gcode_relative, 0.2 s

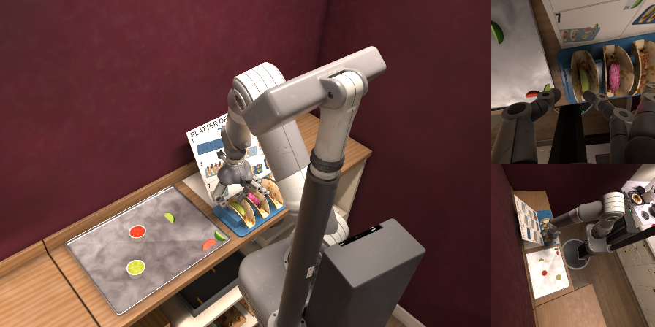R 476 8 990, 0 0 -100, 2 -100 0, 39, tips 0 -34 176, 30 123 159, 0 29 178, -30 120 161. Base. Camera -422 524 2083, 63 -39 -67, -48 -87 5

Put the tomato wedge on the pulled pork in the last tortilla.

G91 G1 X-4.9 Y25.5 Z0.8 A0.2 B-0.6 C20.3 S41.1
M100 (thumb) 0.0 -3.6 1.4
M100 (index) 0.0 3.7 -2.9
M100 (middle) 0.0 8.0 2.3
M100 (ring) 0.0 2.2 -2.1
